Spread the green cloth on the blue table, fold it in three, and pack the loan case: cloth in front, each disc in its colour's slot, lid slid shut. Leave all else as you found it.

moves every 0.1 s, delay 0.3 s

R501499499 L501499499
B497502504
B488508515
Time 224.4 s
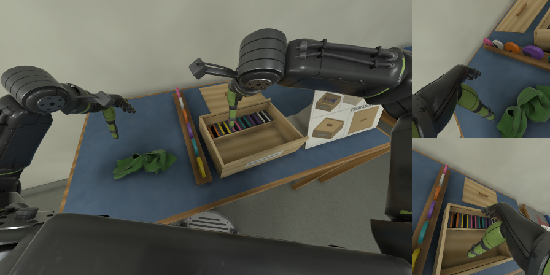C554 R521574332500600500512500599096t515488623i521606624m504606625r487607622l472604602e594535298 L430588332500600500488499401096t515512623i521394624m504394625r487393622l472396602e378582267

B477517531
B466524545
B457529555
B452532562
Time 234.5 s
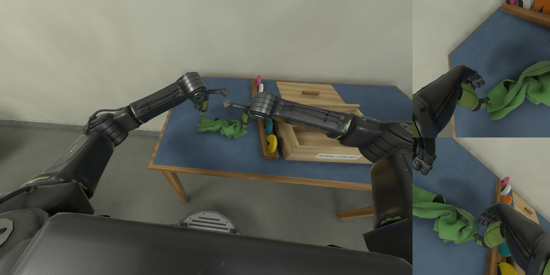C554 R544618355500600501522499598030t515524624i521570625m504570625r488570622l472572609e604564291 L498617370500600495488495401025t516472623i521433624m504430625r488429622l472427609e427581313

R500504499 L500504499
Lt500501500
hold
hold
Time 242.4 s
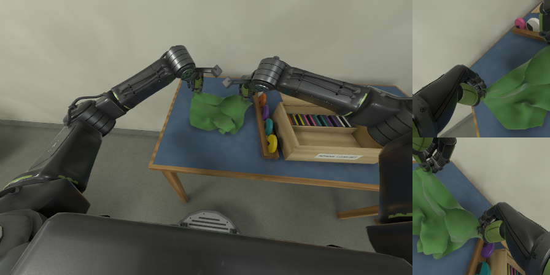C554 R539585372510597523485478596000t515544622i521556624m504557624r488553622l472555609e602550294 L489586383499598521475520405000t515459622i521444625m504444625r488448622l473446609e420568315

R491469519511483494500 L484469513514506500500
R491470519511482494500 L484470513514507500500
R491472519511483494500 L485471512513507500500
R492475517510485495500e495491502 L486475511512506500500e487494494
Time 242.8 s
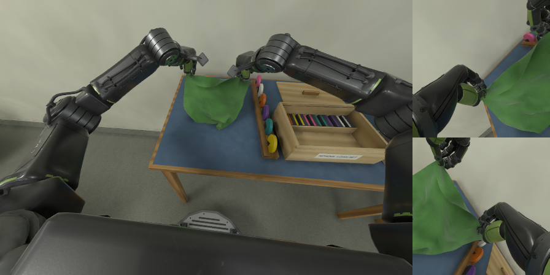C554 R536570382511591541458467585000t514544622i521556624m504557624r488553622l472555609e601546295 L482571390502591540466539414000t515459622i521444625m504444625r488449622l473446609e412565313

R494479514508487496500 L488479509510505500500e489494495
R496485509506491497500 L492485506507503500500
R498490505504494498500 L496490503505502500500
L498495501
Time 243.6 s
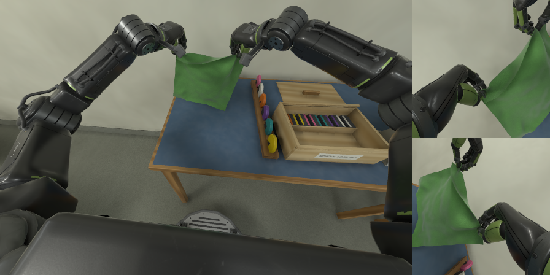C554 R532558391507582557436460566000t514544621i521556624m504557624r488553622l472555609e598541296 L476559397506582557457553427000t515459622i521444625m504444625r488449622l473446609e405562309

hold
L502499498
hold
hold
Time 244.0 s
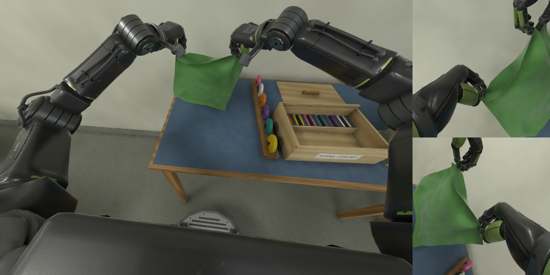C554 R532558391507582556436460566000t514544621i521556624m504557624r488553622l472555609e598541296 L476559397506582557458553427000t515459622i521444625m504444625r488449622l473446609e405562309

hold
hold
hold
hold
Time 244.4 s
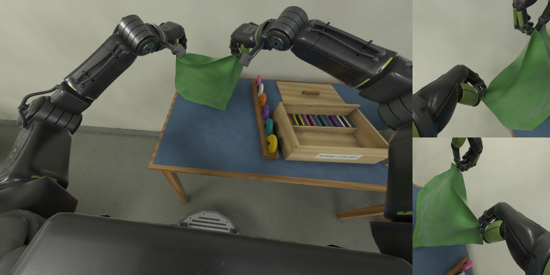C554 R532558391507582556436460566000t514544621i521556624m504557624r488553622l472555609e598541296 L476559396506582557458553427000t515459622i521444625m504444625r488449622l473446609e405562309

hold
hold
hold
hold
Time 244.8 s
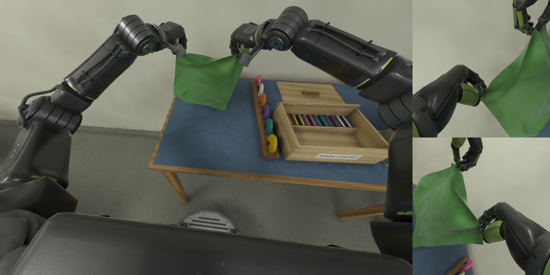C554 R532559391507582556436460566000t514544621i521556624m504557624r488553622l472555609e598541296 L476559396506582557458553427000t515459622i521444625m504444625r488449622l473446609e406562309

hold
hold
Ri499493497
hold
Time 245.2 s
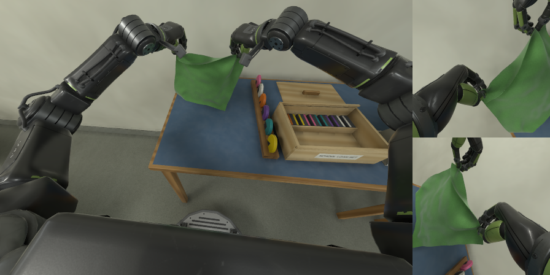C554 R532558391507582556436460566000t514544621i521556624m504557624r488553622l472555609e598541296 L476559396506582557458553427000t515459622i521444625m504444625r488449622l473446609e406562309

hold
hold
hold
hold
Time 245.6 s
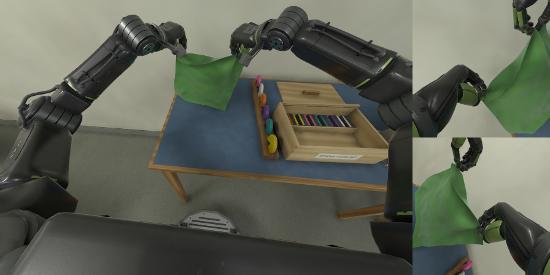C554 R532558391507582556436460566000t514544621i521556624m504557624r488553622l472555609e598541296 L476559396506582557458553427000t515459622i521444625m504444625r488449622l473446609e406562309

hold
hold
hold
hold
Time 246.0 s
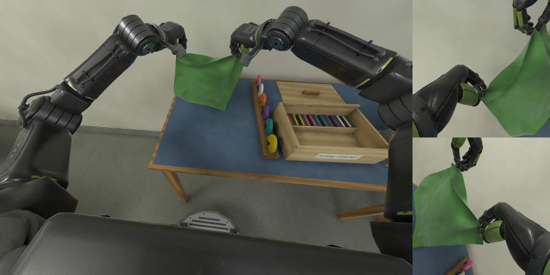C554 R532558391507582556436460566000t514545621i521556624m504557624r488553622l472555609e598541296 L476559396506582557458553427000t515459622i521444625m504444625r488449622l473446609e406562309

hold
hold
hold
hold
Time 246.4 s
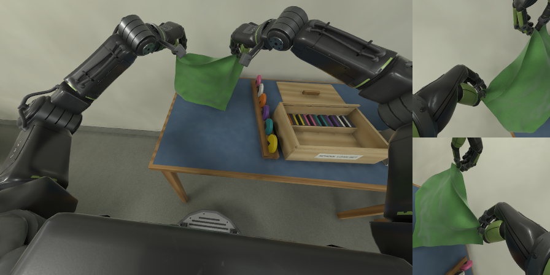C554 R532558391507582556436460566000t514545621i521556624m504557624r488553622l472555609e598541296 L476559396506582557458553427000t515459622i521444625m504444625r488449622l473446609e406562309

hold
hold
hold
hold
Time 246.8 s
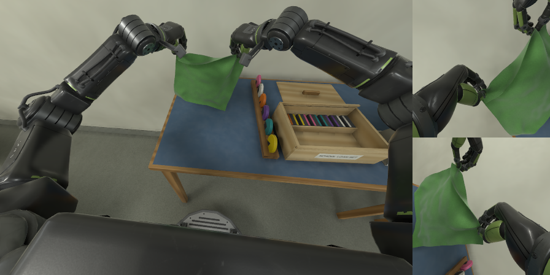C554 R532558391507582556436460566000t514545621i521556624m504557624r488553622l472555609e598541296 L476559396506582557458553427000t515459622i521444625m504444625r488449622l473446609e406562309

hold
hold
hold
hold
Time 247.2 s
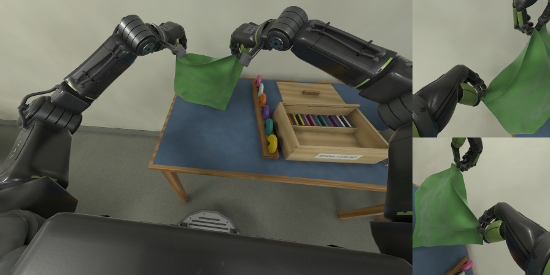C554 R532558391507582556436460566000t514545621i521556624m504557624r488553622l472555609e598541296 L476559396506582557458553427000t515459622i521444625m504444625r488449622l473446609e406562309

hold
hold
hold
hold
hold
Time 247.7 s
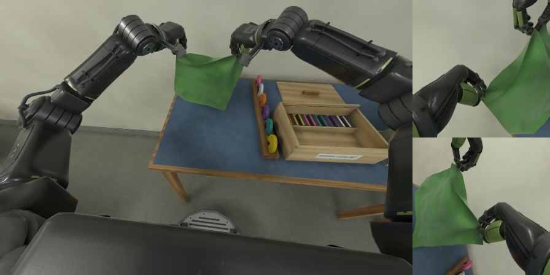C554 R532559391507582556436460566000t514545621i521556624m504557624r488553622l472555609e598541296 L476559396506582557458553427000t515459622i521444625m504444625r488449622l473446609e406562309

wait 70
R500496491498500500500 L499496492498500500500
R501494482496500500500 L497494483496500501500
R501493471494500501500 L495493472494500501500
R501497463491500501500 L494497464491501501500
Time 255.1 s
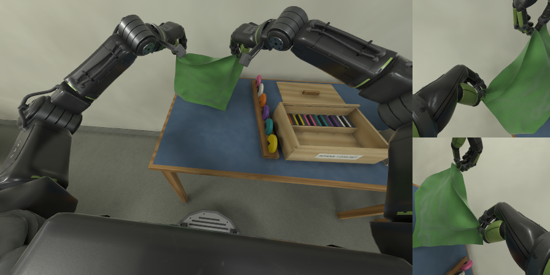C554 R532558389507583555436461566000t514545621i521556624m504557624r488553622l472555609e599541295 L476559395506583556458553426000t515459622i521444625m504444625r488449622l473446609e405562309

R500508459491500501500 L494508461491501501500
R498520460491500501500e514501489 L495520461491500501500
R497529462492500501500 L495530462492500501500
R497532462492500501500 L496534463492500501500e483507484
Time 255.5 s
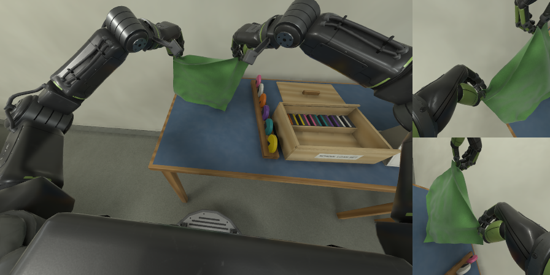C554 R532557377506588547436467570000t514545621i521556624m504557624r488553622l472555609e604539291 L474558384506588548457545422000t515459622i521444625m504444625r488449622l473446609e400560306

R497535462492500501500 L496536463492500501500
R497535463493500501500 L496536463493500501500
R497537464493500501500 L496536464493500502500
R497536464492500501500 L497536465492500502500
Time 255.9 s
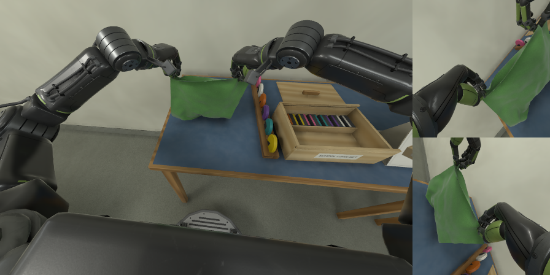C554 R530571360504593537437474573000t514545621i521556624m504557624r488553622l472555609e610543287 L472572367505593537456536417000t515459622i521445625m504445625r488449622l473446609e392564299

R497536465492500501500 L497537466492500501500
R497537465492499500500 L497537465492500501500
R497537465492500500500e505513495 L496537465492500501500
R497536465492500501500 L496537466491500501500
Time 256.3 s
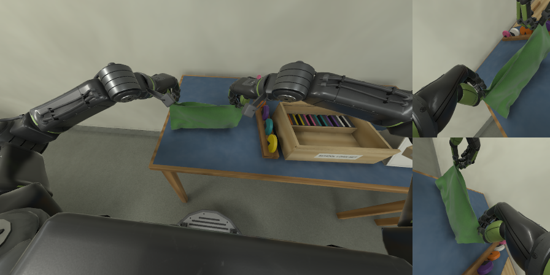C554 R529587345503596527437481576000t514545621i521556624m504557624r488553622l472555609e614550284 L470588352503596527456526414000t515459622i521445625m504445625r488449622l473446609e387568292

R497536465492500501500 L497537466488500501500
R497536465491500501500 L497536467486500502500
R497534467491500501500 L497534468485500502500e496502493
R497531468493500501500 L497531470485500502500
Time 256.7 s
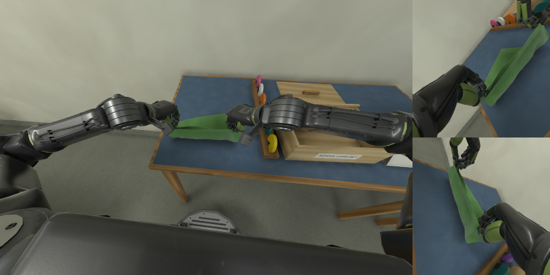C554 R527606328502599514437490577000t514545621i521556624m504557624r488553622l472555609e616557282 L468607335502599512456512411000t515459622i521445625m504445625r488449622l473446609e383572285

R497525472495500501500 L497525474487501501500
R498519476496500500500 L498520477489500501500
R499512483497500500500 L499513484491500501500
R499507489i499493498 L499507490492500501500
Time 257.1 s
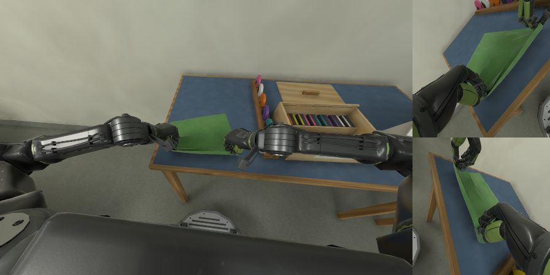C554 R525619315500600504437497578000t514545621i521556624m504557624r488553622l472555609e616566280 L467620322499600493456493411000t515459622i521445625m504445625r488449622l473446609e382574282

R500504494t502503499i499497499m500501500r499504500l500503500 L500502495495500501500t501494498i499503499m501500500r499495500l499496500
R500501497t501490502i500506500m500507501r500509500l500510500 Lt500507501i500494500m500493500r500492500l499489500
Rt501482503i500511501m500511501r500510499l500513500 Lt500515502i500488501m500488501r500488500l500489500
Rt501480503i500511501r500509500 L500499499t500517502i500487501m500488501r500486500l500488500
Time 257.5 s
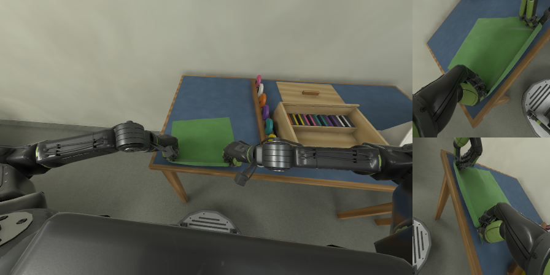C554 R525624309500600500438500578000t514545621i521556625m504557624r488553622l472556609e616569279 L466625316498598480456481412000t515459622i521445625m504445625r488449622l473446609e382575282

Rt500488502r500508500l500507500 Lt500511501i500492500m500493500l501492500
Li500498500m500498500l500495500
hold
hold
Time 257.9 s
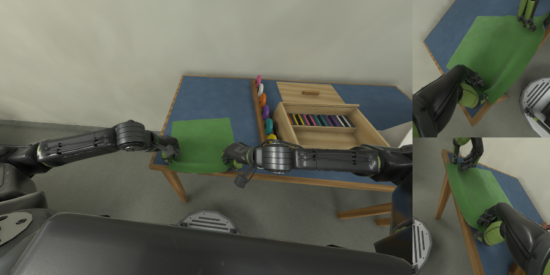C554 R525624309500600500438500578027t515526625i521568626m504568625r487566621l472569609e616569279 L466625316498598480456481412027t515474624i521432625m504432626r487433621l472431609e382575282

Rt500501499
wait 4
R500493499t500497500i500502499m500503500r500503500l500503500 L500494499t500502500i500497500m500497500r500497500l500497500
R500486500t500496500i500504499m500504500r500504500l500504500 L500487500t500504500i500496500m500496500r500496500l500496500
R501478502i500503500e501483504 L500478502500501500500l500496500
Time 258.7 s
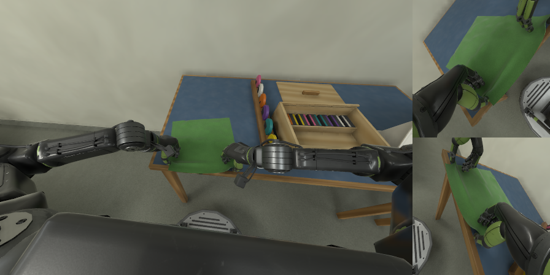C554 R525624309500600500438500578028t515526624i521569626m504568625r488569621l472571609e616569279 L466625316498598480456481412028t515475624i521432625m504432625r487431621l472430609e382575282

R502472506500499500500 L500472505501502500500
R503472517 L501471516502505499500
R504476529500499500500 L503475528504508498500
R505481541501498501500 L504480540505511498500
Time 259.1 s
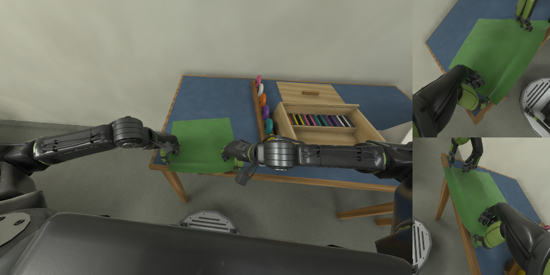C554 R525617310500600500437500578035t515522624i521572625m504572625r488573621l472575609e616563280 L466619317498598480455481413035t515478624i521428625m504428625r487427622l472426609e382572284

R506485549501498501500 L504484548506513497500
R507486552501498501500 L504485551506513497500
R507486551501497501500 L503485551507513497500
R507486550501498501500e488492513 L504484550507514497500
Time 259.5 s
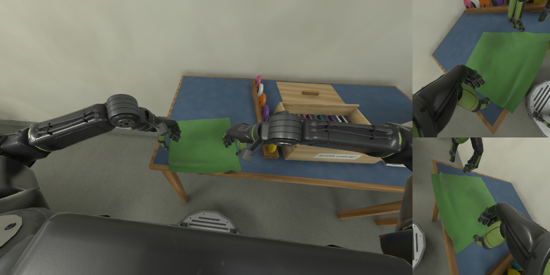C554 R527607327499600501435499576035t515522624i521572625m504572625r488573621l472575609e615557282 L467608334498599487441488420036t515479624i521428625m504428626r487427622l472425609e385570289

R506485550502498501500e487492514 L504485549507514497500
R506486549502498501500e484495515 L503485548507513496500e519498520
R506488544501498501500e483499515 L502487543506512497500
R505489534e486498512 L502488534505509498500
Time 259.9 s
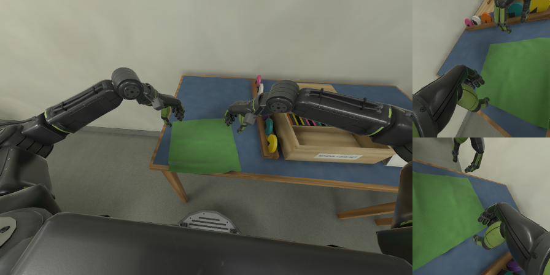C554 R530601350498600502433497574035t515522624i521572625m504572625r488573621l472575609e610553288 L469602357501600496426498433036t515479624i521428625m504428626r487427622l472425609e392570297

R503494521501499501500 L502494521504506499500
R502496509 L501495509
hold
hold
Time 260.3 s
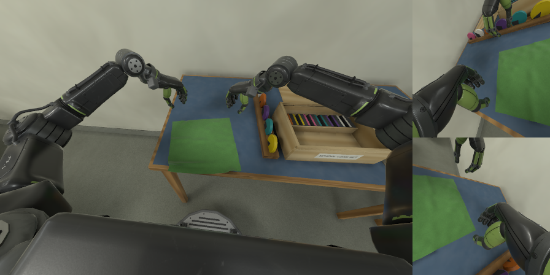C554 R532596364496600502431496572035t515522624i521572625m504572625r488573621l472575609e604551292 L470597371504600501417504444036t515479624i521428625m504428626r487427622l472425609e399568303

R500499499
R500500500t500503500i500496500m500496500r500496500l500496500 L500501498t500496500i500504500m500504500r500504500l500504500
R498505500t500505500i500498500m500499500 L499505496t500495499i500503499m500502499
R495512500500500499500i500496500m500496500r500496500l500496500 L498511492t500496500i500505500m500505500r500504500
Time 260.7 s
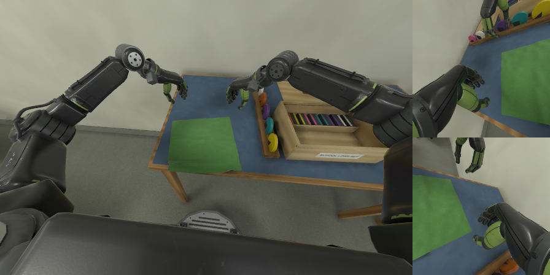C554 R532595366496600503431495572035t515522624i521572625m504572625r488573621l472575609e604551293 L470596373504600503417505445036t515479624i521428625m504428626r487427622l472425609e399568304

R490522502t500504500i500495500m500495500r500495500l500495500 L497522485499500501500t500497500i500505500m500505500r500505500l500505500
R486530503499500498500t500503500 L495530481i500503500
R486533503t500501500i500499500m500501500 L495533481499500501500t500497500i500502500m500503500
R488532502500501499500t501507499i500496499m500499500 L496532483499500501500t499500500m500501500
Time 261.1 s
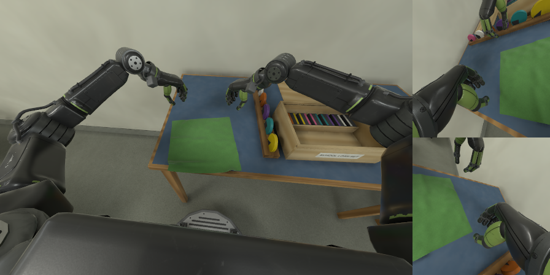C554 R530601367497600503431496572026t515527624i521567625m504568625r488568621l472570609e602554294 L469602369503600503417504445026t515474624i521433625m504433625r487432622l472430609e397570301

R493528501t500502500i500498500 L498528489499500501500t500494499i500504499m500502499
R497523500t501508498i500495499m500496499e493510503 L500523494t500499500i500501500m500501500
R500520499t499497500i500501500m500501500e495508502 L500520497t501492498i500504499m500502499
R501518499500500500500t499497501m500500501e496509501 L501518499t500499500i500499500m500500501
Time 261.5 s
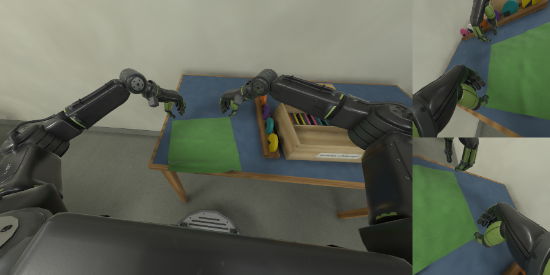C554 R525615368499600502431498573018t516532624i521563625m504566625r488565621l472567609e597560297 L467616363502600501417502445021t515472624i521436625m504436625r487435621l472433609e394576296

R501514499i500503501m500500501e497507501 L501513499t500501501i500498501m500499501
R500508499m500499500 L501508499
R500502499 L500503499m500499500
hold
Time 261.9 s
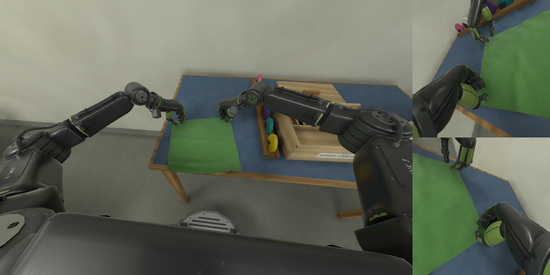C554 R525623368499600501431498573020t515529624i521564625m504565626r488565621l472567609e595563297 L467624362502600501417502445017t516468624i521437625m504436626r487435621l472433609e394579294

R501502499t501500500
hold
hold
hold
hold
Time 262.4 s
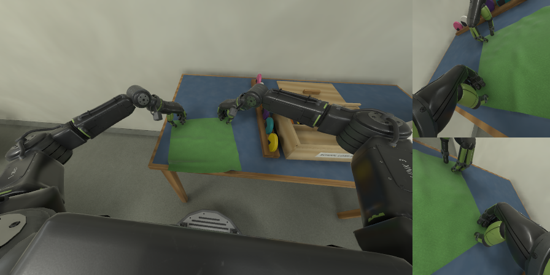C554 R525623369499600502431498573020t515529624i521564626m504564625r488565621l472567609e595563298 L467625362502600501417502445020t515470624i521435626m504435626r487435621l472433609e394579295

L501498500
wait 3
L500500499
R501501499i501500499
R501501500t501501500 L501501501
R502501502 L502501504
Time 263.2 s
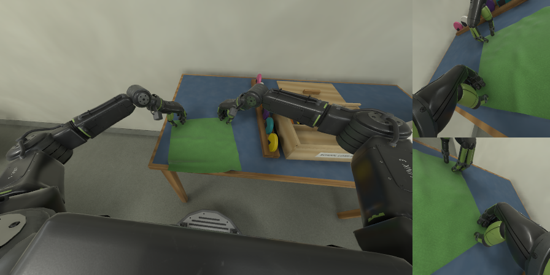C554 R525623369499600502431498573020t515529624i521564626m504564625r488565621l472567609e595563298 L467625363502600501417502445020t515470624i521435626m504435626r487435621l472433609e394579295

R503500503t500501500 L502501507
R503500505i499500501 L502501509
R503501506t499500500 L503501510t499500500
R503501506t498500500 L503501510
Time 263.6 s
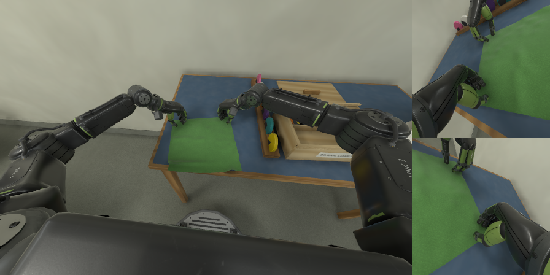C554 R525623370499600502431498573020t516530624i522564625m504564625r488565621l472567609e595564298 L468625365502600501417502445020t516470624i521435626m504436626r487435621l472433609e395579296

R504501506 L503501510
R504501506 L503501510
R504501505 L503501510t498501500
R504501505 L503500510
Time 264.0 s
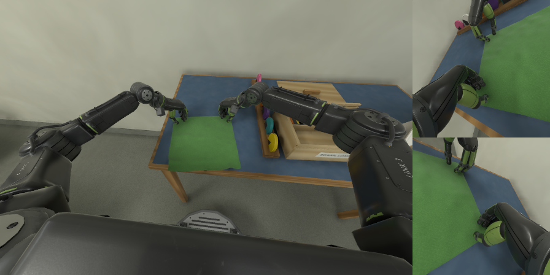C554 R526623373499600502431498573019t516530624i521564626m504564625r488565621l472567609e593564299 L469625370502600501417502445020t516470624i521435626m504436626r487435621l472433609e399580299

R504501506t498499501 L503501510
R504501506 L503501510
R504501505 L503501510
R504501505t498499500 L503501510
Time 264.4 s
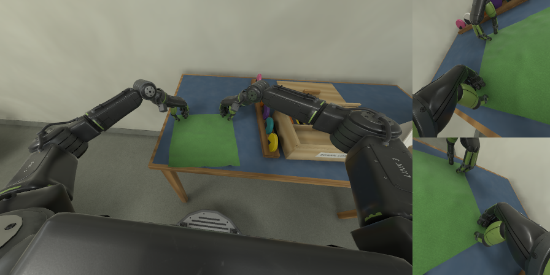C554 R528623376499600502431498573020t515530625i521564626m504564625r488565621l472567609e592565300 L470625374502600501417502445021t514471624i521435626m504436626r487435621l472433609e402580302

R504501506 L503501510t500499500
R504501506 L503501510
R504501506t499499499 L503501509
R504501506 L503501509
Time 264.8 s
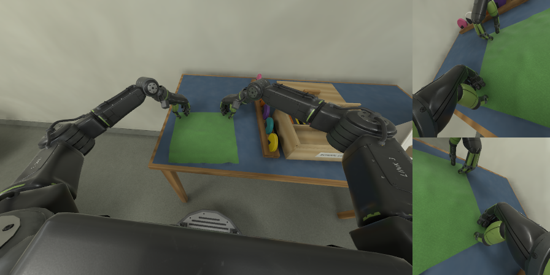C554 R529623379499600502431498573020t515529625i521564626m504564625r488565621l472567609e590565300 L471625379502600501417502445021t515471624i521435626m504436626r487435621l472433609e406580304

R504500506 L503501510
R504500505 L503501510
R503500505t499500500 L503501509
R503500505 L502501508
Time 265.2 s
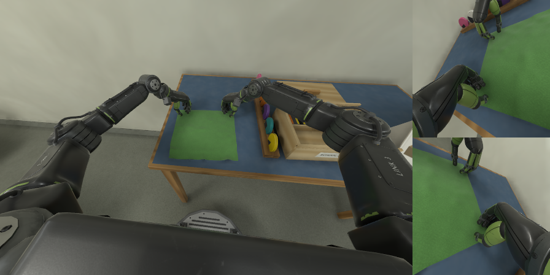C554 R530623381499600502431498573021t515529624i521564626m504564625r488565621l472567609e588566301 L472625383501600501417502445020t515471624i521435626m504436626r487435621l472433609e410579307

R502501503 L501501506
hold
hold
Rt500501501i501501500
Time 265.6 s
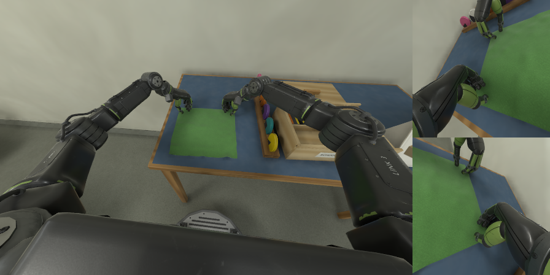C554 R531623383499600502431498573020t514529624i521564626m504564625r488565621l472567609e587566301 L473625386501600501417502445020t515471624i521435626m504436626r487435621l472433609e414579309

hold
R501498499 L500498499
R501493499 L500493499
R501485497t500497500i499502500m500503500r500502500l501502500 L500485497500499500500t500503500i500498500m500497500r500497500l501498500
R501475494501502500500 L499475494500497500500
R503469487501507500500t500494500i500506500m500506500r500506500l500506500 L495469488501493500500t500506500i500494500m500494500r500494500l500494500
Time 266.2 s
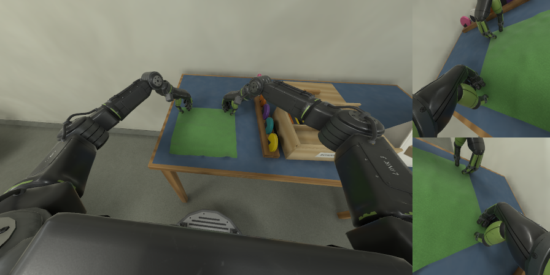C554 R531623383499600502431498573020t515530625i522565626m504564625r488565621l472567609e587565301 L473625386501600501417501445020t515471624i521435626m504436626r487435621l472433609e414578309

R505469476500514500500i500505500 L491468479501487499500
R506470466501519501500t500492500i500507500m500507500r500508500l500508500e530475485 L487470471500481499500t500507500i500493500m500493500r500493500l500492500
R507472460501523501500i500505500r500505500e528475484 L486471466500477499500
R507473458501525501500t500494500i500505500m500505500r500505500l500505500 L485472465501475499500t500506500i500495500m500495500r500495500l500495500
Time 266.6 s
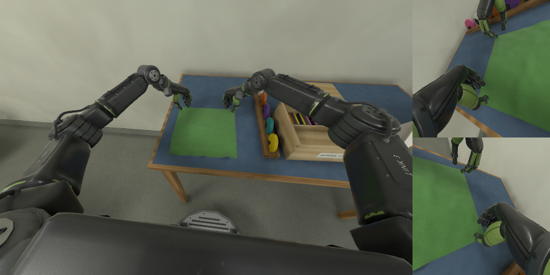C554 R532611377499600502440498580031t515524625i521570626m504570625r488570621l472572609e595558298 L471613382502600502423503436031t515476624i521430626m504430626r487430622l472428610e406575306

R507476459500524501500m500503500r500503500l500503500 L485475465500475499500
R506477467501520501500 L488477472500480499500
R505485476500515500500 L492484480500486500500
R503492486499509500500 L496491488499492500500
